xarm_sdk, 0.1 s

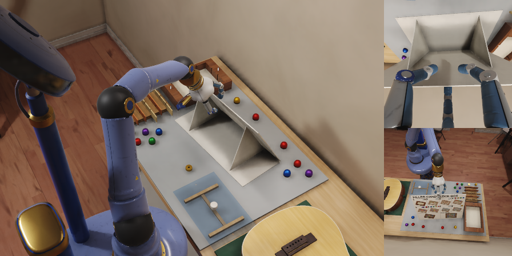R 531 310 262, 50 2 -86, 40 88 26, 45, tips 0 -30 147, 26 16 147, -26 15 147. Base. Camera -175 -678 1441, 36 58 -73, 85 -53 0
arm.set_servo_cartesian([530.5, 310.3, 261.6, 163.4, 25.7, 148.1])
arm.set_gripper_position(267)
arm.move_thumb(0.0, -29.9, 146.7)
arm.move_index(26.5, 15.6, 146.9)
arm.move_middle(-26.2, 15.1, 147.0)
base.move(0.0, 0.0, 0.0)

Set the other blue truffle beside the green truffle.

arm.set_servo_cartesian([527.7, 310.5, 264.3, 163.4, 25.7, 148.1])
arm.set_gripper_position(264)
arm.move_thumb(0.0, -30.0, 146.7)
arm.move_index(26.7, 15.5, 147.0)
arm.move_middle(-26.1, 15.0, 147.0)
base.move(0.1, -0.1, 0.0)
